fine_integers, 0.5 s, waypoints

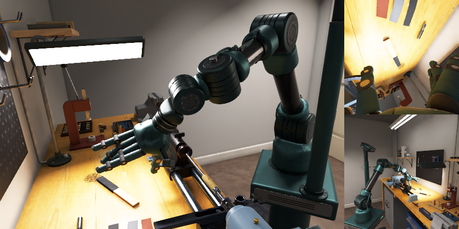R 401 590 120, 59 18 -79, 40 78 48, 126, tips 0 -79 143, 35 103 129, 12 74 147, -12 74 147, -35 103 129. Camera 34 1027 447, 45 -83 -32, -89 -46 -5
40087,58985,12038,7429,24378,4893,12610,0,-7872,14334,3454,10258,12925,1151,7366,14673,-1151,7366,14673,-3454,10259,12924

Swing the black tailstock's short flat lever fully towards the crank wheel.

42036,57953,12412,8470,23906,5091,12610,0,-7634,14436,3455,10293,12910,1151,7361,14675,-1152,7361,14675,-3454,10293,12910
